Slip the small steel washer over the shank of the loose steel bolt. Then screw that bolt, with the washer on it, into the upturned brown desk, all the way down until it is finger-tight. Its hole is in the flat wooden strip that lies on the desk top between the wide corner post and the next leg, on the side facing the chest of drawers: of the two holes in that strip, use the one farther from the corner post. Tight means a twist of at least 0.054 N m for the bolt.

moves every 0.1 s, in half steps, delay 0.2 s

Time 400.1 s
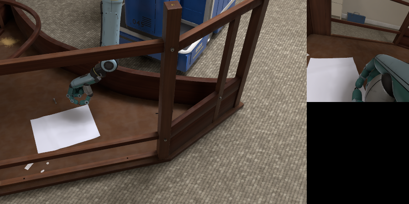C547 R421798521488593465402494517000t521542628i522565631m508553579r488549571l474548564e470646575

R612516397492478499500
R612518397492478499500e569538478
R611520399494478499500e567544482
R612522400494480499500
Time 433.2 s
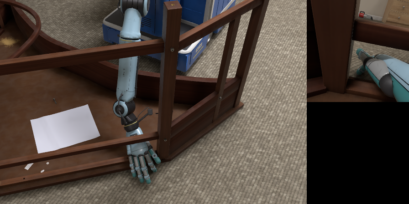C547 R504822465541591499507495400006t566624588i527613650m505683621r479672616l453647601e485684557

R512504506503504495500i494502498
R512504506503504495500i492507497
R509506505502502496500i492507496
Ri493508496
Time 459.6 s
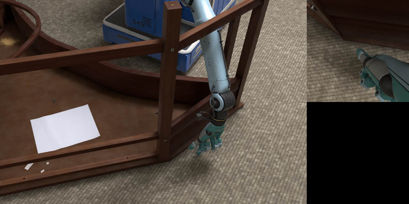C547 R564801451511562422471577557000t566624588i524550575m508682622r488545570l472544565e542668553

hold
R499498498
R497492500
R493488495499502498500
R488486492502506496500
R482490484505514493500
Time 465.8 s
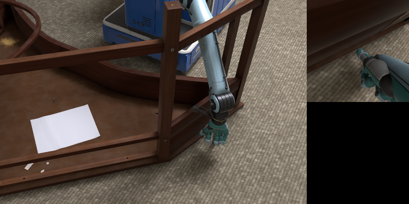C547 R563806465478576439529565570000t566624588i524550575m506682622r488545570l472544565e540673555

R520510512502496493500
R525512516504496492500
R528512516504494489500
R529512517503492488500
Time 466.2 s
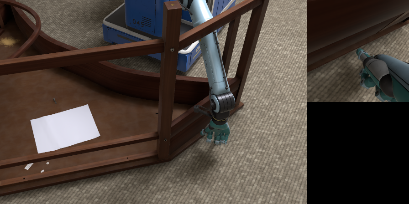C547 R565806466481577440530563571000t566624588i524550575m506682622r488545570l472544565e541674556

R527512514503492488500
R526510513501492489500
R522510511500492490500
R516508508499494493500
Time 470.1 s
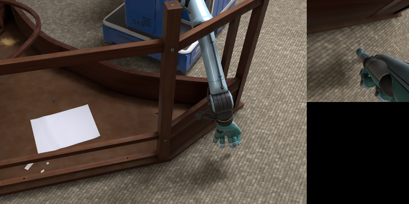C547 R578797451505570429538565566000t566624588i524550575m505683621r488545570l472544565e538672554

R498498497
hold
hold
R475504479485502504500
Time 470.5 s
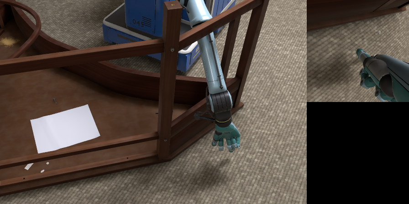C547 R576795448503567426539568563000t566624588i524550575m505683621r488545570l472544565e538671553

R452504456472502510500
R436500433454500513500
R440488422440492515500
R464468423433484515500
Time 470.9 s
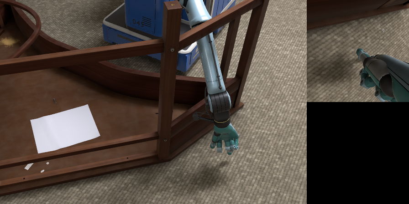C547 R572795444501562422538572558000t566624588i524550575m505683621r488545570l472544565e537671553

R490450436430476515500
R522430457430470512500
R538420477433466510500
R547412501438464506500
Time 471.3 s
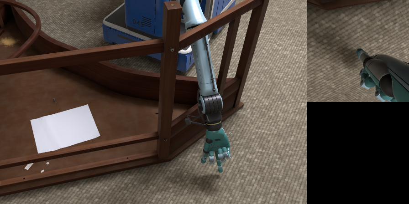C547 R565789431503531405528591531000t566624588i524550575m505683621r488545570l472544565e534672554

R545408518442466501500
R537410542448468493500
R523412561455472482500
R502412583465476469500
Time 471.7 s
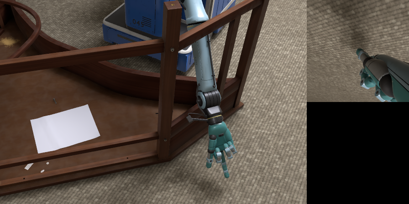C547 R573774429522496402521598501000t566624588i524550575m505683621r488545570l472544565e536664554

R485416599477480455500
R463420614489490445500
R447424619500500436500
R431428619510516436500
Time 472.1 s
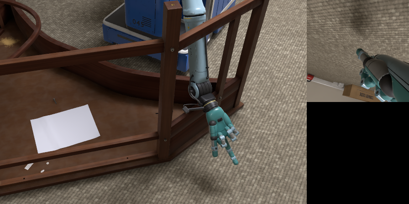C547 R575758441532472410536592484000t566624588i524550575m505683621r488545570l472544565e533652555

R422432614516530436500e496404511
R414438607519544441500e513402513
R410446602523554446500
R413456603524560450500
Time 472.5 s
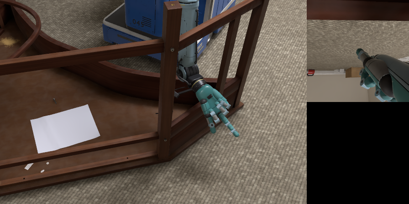C547 R564745461515468406566574485000t566624588i524550575m505683621r488545570l472544565e529636556

R419460603523564451500
R428466609521566453500
R438466611518566452500
R448470618517566451500
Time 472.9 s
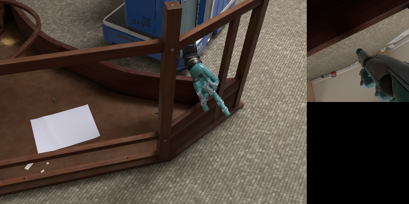C547 R548738478477484404579555472000t566624588i524550575m505683621r488545570l472544565e534620560

R459472622513564449500
R473476629510564448500
R482480635506564447500
R496486642503564446500
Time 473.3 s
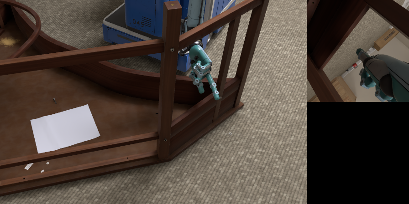C547 R537733498442506418577536448000t566624588i524550575m505683621r488545570l472544565e543606567

R507492646498562446500
R521502647494560448500
R533512647491556451500
R544526644488550456500
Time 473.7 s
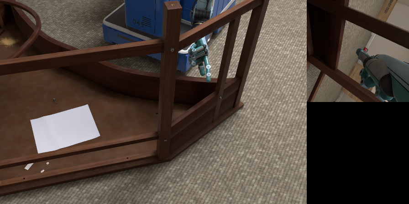C547 R534731522424530443563515424000t566624588i524550575m505683621r488545570l472544565e556597579

R556538640483544460500
R565552632480542462500
R575562622478540463500e586558613
R585572609477540462500
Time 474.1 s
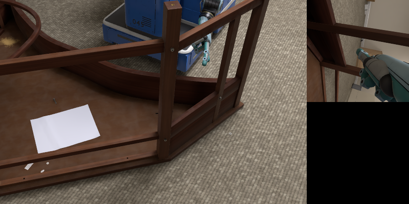C547 R540735547421549463540495408000t566624588i524550575m505683621r488545570l472544565e571597595

R590576597477540462500
R591574578477540462500
R583568562483536465500
R558546538488524476500
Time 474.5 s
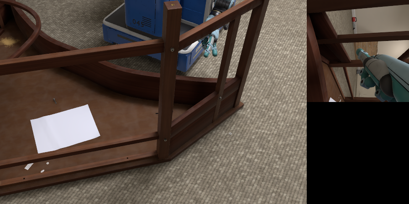C547 R553747566426561472515475404000t566624588i524550575m505683621r488545570l472544565e585608613

R531526519
hold
hold
hold
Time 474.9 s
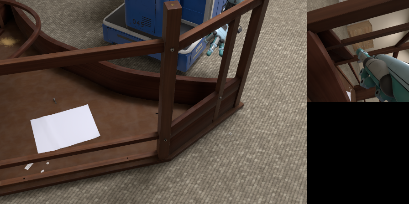C547 R565756574432570477496465406000t566624588i524550575m505683621r488545570l472544565e591616621

hold
R527514512496510488500
R556528522487520477500
R593542533481530467500
R612548541478534466500
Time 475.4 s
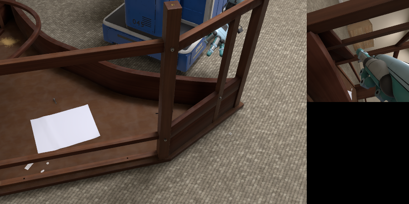C547 R565757575433571479494466406000t566624588i524550575m505683621r488545570l472544565e591616621

R627548544477532468500
R637546547476528473500
R645542543478518482500e532586553
R648538535480510488500
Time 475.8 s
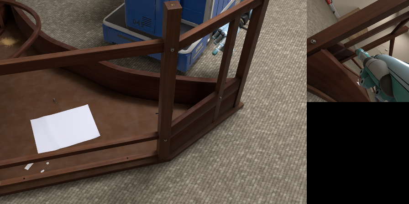C547 R583765581443580480470458414000t566624588i524550575m505683621r488545570l472544565e597624628

R647538518485502494500
R647540498488496494500
R638548471495492491500
R627558447499490483500
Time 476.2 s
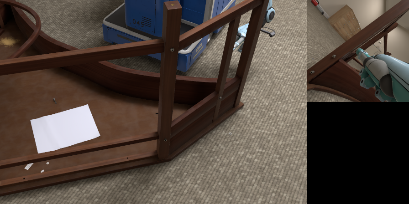C547 R608772587448581474460450423000t566624588i524550575m505683621r488545570l472544565e603640636

R610566423502490473500
R597572407505492465500e478582456
R582574394506494459500
R571574384507496454500e473560437
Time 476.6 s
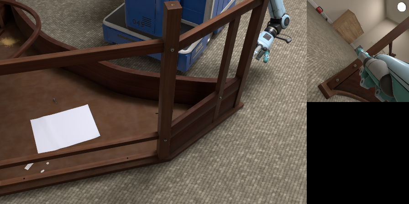C547 R630781580455584471459451423000t566624588i524550575m505683621r488545570l472544565e604657635

R557574375504498448500e475544428
R543572368505502442500e470538421
R524572363504508438500e467528414
R506570360503514436500e456530413
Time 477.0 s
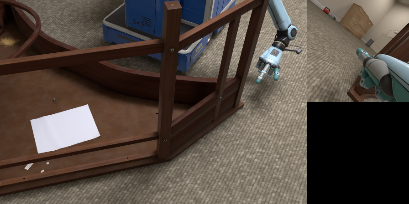C547 R644794562477594474450465421000t566624588i524550575m505683621r488545570l472544565e600670625

R486564368503522436500e454522414
R471556377504526441500e452518418
R462546398504526448500
R457538417503524456500
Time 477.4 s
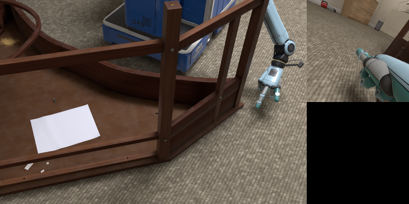C547 R648806539508597476436487425000t566624588i524550575m505683621r488545570l472544565e593676611

R457530437503522465500
R461522452502520473500
R475514469500514484500e483502478
Re493500488
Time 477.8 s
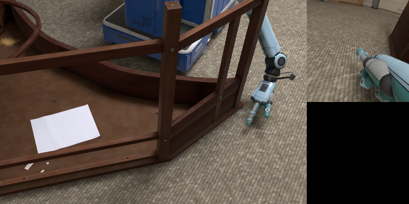C547 R643813524530592476424508435000t566624588i524550575m505683621r488545570l472544565e586678601

R496502495500502497500
hold
hold
R500498500
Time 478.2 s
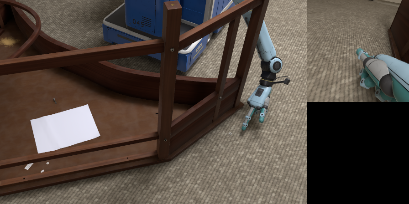C547 R640815521535590474421514440000t566624588i524550575m505683621r488545570l472544565e584679598

hold
R495504504497500500500
R488512510497502500500
R480520516496504501500
R478522517
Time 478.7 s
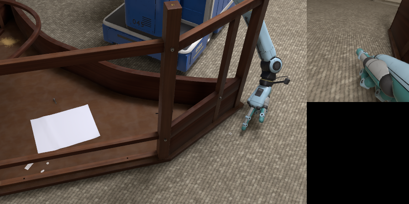C547 R640815520536590474421514440000t566624588i524550575m505683621r488545570l472544565e584678598

R480518516497504500500
R484514512496502498500
R489510509497502500500
R494506505
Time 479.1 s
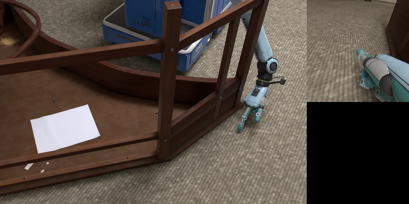C547 R636818523535589472420513441000t566624588i524550575m505683621r488545570l472544565e582681600

hold
hold
R491502495499502498500
R484502487497504500500
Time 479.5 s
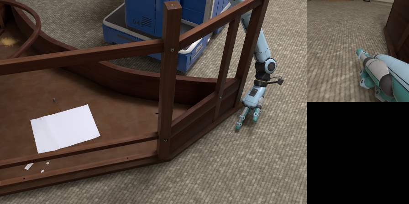C547 R635820524535589470420512442000t566624588i524550575m505683621r488545570l472544565e582682601

R477502480496504501500e496502488
R477502478496504501500e499500486
R475504479496504501500
R473506483
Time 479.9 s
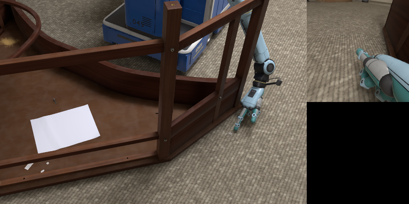C547 R633820522534588468419511443000t566624588i524550575m505683621r488545570l472544565e581682600

R479502486497504500500
R483502488497502500500
R487502490497502500500
R489502493
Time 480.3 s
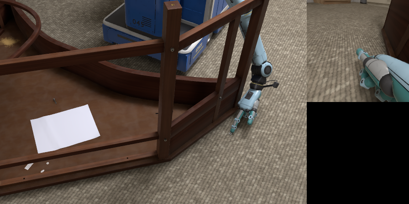C547 R628821519534588466417510445000t566624588i524550575m505683621r488545570l472544565e580682598

hold
hold
hold
R499502498
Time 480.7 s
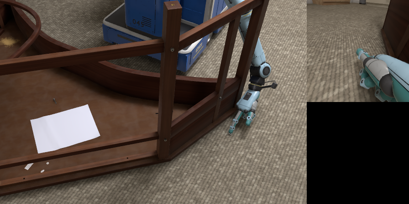C547 R627821518533588465417510445000t566624588i524550575m505683621r488545570l472544565e579683597

R499506498
R499510498
R499510498
hold
hold
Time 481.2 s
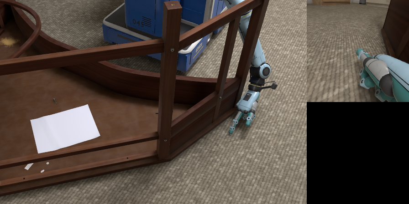C547 R627822517533588465417510445000t566624588i524550575m505683621r488545570l472544565e579684597

R500502500
hold
hold
R502500503
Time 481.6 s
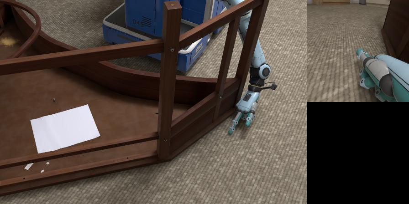C547 R627822517533588465417509445000t566624588i524550575m506683620r488545570l472544565e578685598

R505500503503498500500
R511498507507498499500
R515496509510498500500
R518494513513496500500
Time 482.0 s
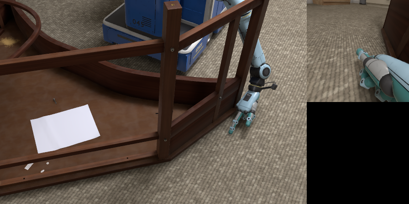C547 R627823518533588466417509445000t566624588i524550575m506683620r488545570l472544565e578685598

R524494517514494502500
R525494518514494502500
R526494520514494502500
R525496521514492502500
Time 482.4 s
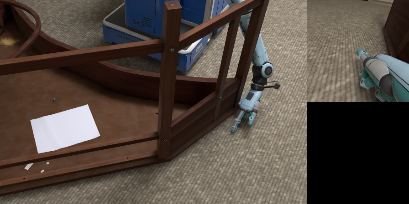C547 R630822520533590472419513443000t566624588i524550575m506684620r488545570l472544565e581682597

R526496520511492501500
R526496520511492501500
R526498523508492501500
R527496522508492501500
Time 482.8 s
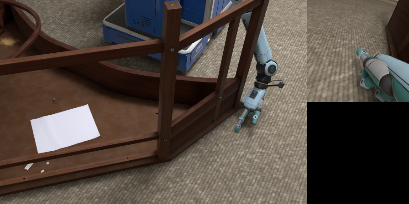C547 R634821524533592480421515441000t566624588i524550575m506684620r488545570l472544565e584679596

R525498521508492501500
R522498518507494502500
R521500517506494501500
R517500515503494500500
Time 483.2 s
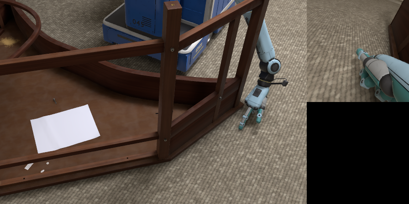C547 R639821528533594486423517438000t566624588i524550575m506684620r488545570l472544565e586678597

R512500511503496500500
R508500507
hold
hold
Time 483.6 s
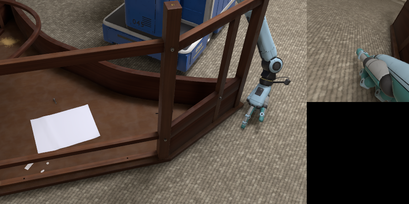C547 R641821530532594488425518437000t566624588i524550575m506684620r488545570l472544565e587678598

hold
R505500503502498499500
R508498507
R514498512502496499500
R518498513504496499500
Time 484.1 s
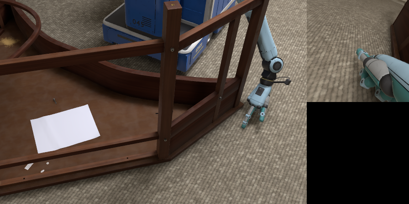C547 R642821531532594489425518436000t566624588i524550575m506684620r488545570l472544565e588678598

R522498518504494499500
R527498522504492499500
R530498525504492499500
R533496525504492499500
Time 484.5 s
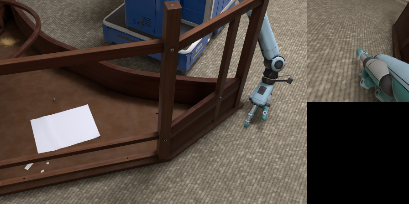C547 R645820534532594492427519435000t566624588i524550575m506684620r488545570l472544565e589677599

R533496525506492498500
R531498526504492499500
R530498525504492499500
R531498526504492499500
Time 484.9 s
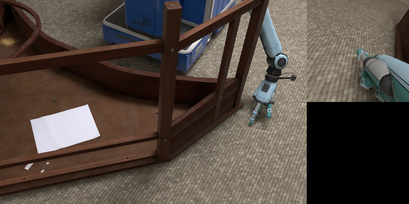C547 R651820538533594495430521432000t566624588i524550575m505683620r488545570l472544565e591677601

R532496523504492499500
R533498525504492499500
R532498523503492498500
R529498523503492498500
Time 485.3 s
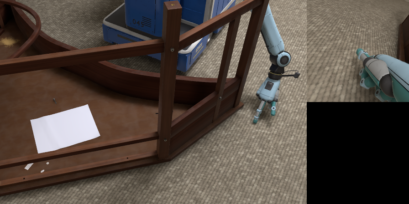C547 R656819543533594499433522429000t566624588i524550575m505684620r488545570l472544565e592678603

R523500520502492499500
R521498517502494499500
R517500512502496499500
R515498509
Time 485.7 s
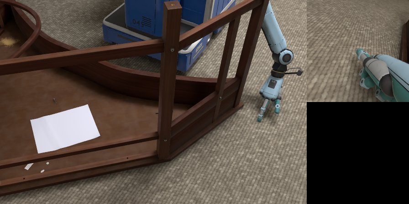C547 R660819546533594501437523426000t566624588i524550575m505684620r488545570l472544565e593678606

R507500505502498499500
hold
hold
hold
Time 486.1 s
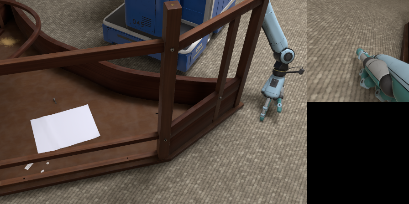C547 R663819548534594502438524425000t566624588i524550575m505683620r488545570l472544565e594679607

R500494500500500500500
R500488500498500501500
R495480497497498502500
R486476488495494504500
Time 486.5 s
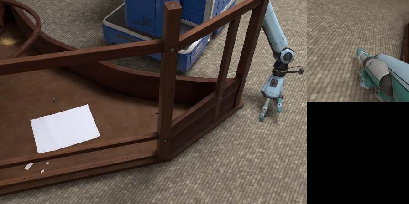C547 R662819548533594502438524425000t566624588i524550575m505683620r488545570l472544565e594679607

R465478479492488506500
R447480468488482510500e501448476
R431482458484478512500e489454473
R421484453482476512500
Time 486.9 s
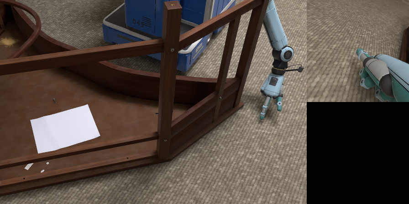C547 R659815546531595500441520422000t566624588i524550575m505683621r488545570l472544565e596672605

R417490451479474512500
R418498453479474512500
R429502459480478511500
R441502465483482508500
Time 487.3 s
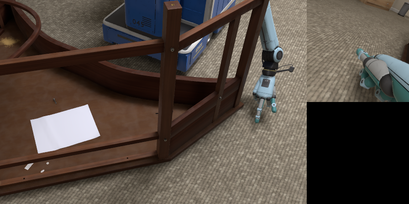C547 R645813537525597494452507413000t566624588i524550575m505683621r488545570l472544565e594664600

R457502475488486504500
R468502482490490503500
R481502489
hold
